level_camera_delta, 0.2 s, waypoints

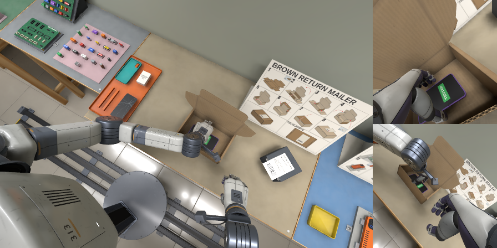R 153 684 -29, 0 100 0, 25 0 97, 31, tips 15 24 124, 21 70 126, 4 70 126, -13 70 122, -28 73 110. L 104 828 202, 0 100 0, -55 0 -83, 81, tips 15 1 124, 21 -94 126, 4 -96 125, -12 -94 121, -27 -94 107. Base. Camera 1645, 2 95 31, 100 -2 0

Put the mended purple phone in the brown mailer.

R500500500500500500501t500500500i500500500m500500500r500500500l500500500 L500494500500500500499t500500500i500500500m500502500r500500500l500499500 B500500500
